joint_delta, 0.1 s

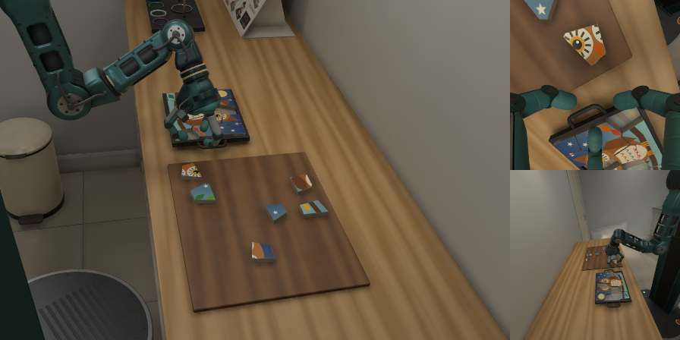R joints 21 4 118 -37 -101 -127, 363 -177 61, 0 1 -100, -4 100 1, 48, tips 0 -32 136, 28 16 136, -28 16 136. Torso joints 746. Base. Camera -249 -1008 809, 54 56 -63, 76 -65 7

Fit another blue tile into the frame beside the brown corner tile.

R585522461457454581501t500500500i500500500m500500500 B500500500
